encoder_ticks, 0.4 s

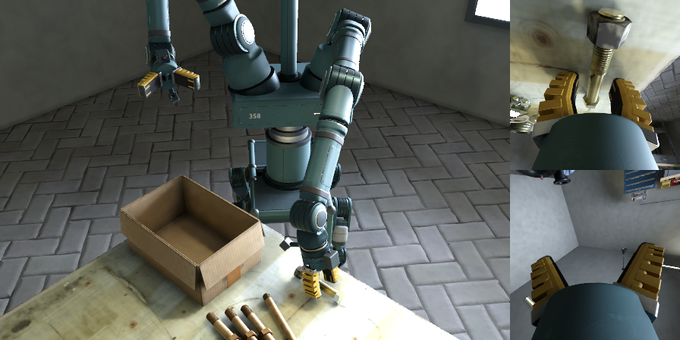R joints 26 5 -16 146 119 66 8, 449 -325 443, 97 25 -7, -25 97 1, 87. L joints -12 92 -6 47 139 -43 86, 704 25 23, 20 19 -96, -70 71 -1, 46. Torso joints 58. Camera 1517 -141 933, -82 1 -57, 3 100 -3
2338,2099,1867,3706,3402,2797,2137,87,1909,3092,1979,2582,3632,1555,3026,46,58

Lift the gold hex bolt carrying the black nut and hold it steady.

2338,2100,1867,3705,3402,2797,2137,87,1910,3097,1979,2577,3631,1557,3026,44,58
